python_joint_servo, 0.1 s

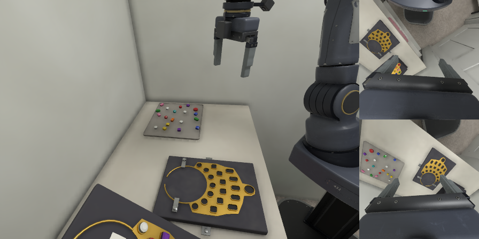R joints 26 -10 5 89 -17 92 -9, 301 -415 351, 2 0 -100, 24 97 1, 110. L joints -42 24 5 55 -17 115 42, 376 31 467, 0 0 -100, 0 100 0, 110. Torso joints 505. Base. Camera 722 -117 518, -50 -65 -57, -77 64 -5
right.servo_j([0.452, -0.173, 0.088, 1.556, -0.302, 1.604, -0.161])
right.gripper.move(0.110)
left.servo_j([-0.735, 0.426, 0.089, 0.951, -0.301, 2.011, 0.725])
left.gripper.move(0.110)
torso.move(0.505)
base.move(0.000, 0.000, 0.000)

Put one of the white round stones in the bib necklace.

right.servo_j([0.519, -0.151, -0.020, 1.588, -0.292, 1.482, -0.199])
